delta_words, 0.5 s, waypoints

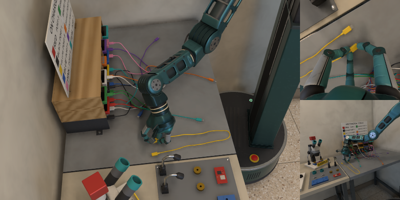R -34 1032 639, -13 99 -1, -63 -7 77, 16, tips 0 -9 152, 26 15 154, -9 5 153. Base. Camera 1058, -5 78 62, 100 6 0

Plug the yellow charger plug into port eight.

R right 2 up 11 away 1 tipnear 1 tipleft 4 close 15t500506499i500500500m510494494 B500500500
